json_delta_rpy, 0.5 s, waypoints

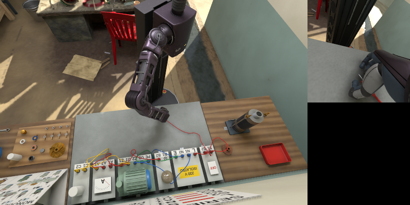R 245 -256 -1, -8 -18 -98, -43 90 -13, 20, tips 14 16 91, 14 61 91, 6 36 62, -8 34 54, -18 33 49. Base. Camera 501 -601 1026, -31 33 -89, 68 73 3

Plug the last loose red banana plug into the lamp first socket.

{"arm": {"position": {"x": 0.7, "y": 1.1, "z": 9.1}, "grip": 0.27, "thumb": {"thumb_x": -0.4, "thumb_y": -0.4, "thumb_z": 0.3}, "index": {"index_x": -1.0, "index_y": 4.0, "index_z": 1.0}, "middle": {"middle_x": 0.0, "middle_y": 0.0, "middle_z": 0.4}, "ring": {"ring_x": -0.1, "ring_y": -0.4, "ring_z": 0.1}, "little": {"little_x": 0.3, "little_y": -0.4, "little_z": 0.5}}}
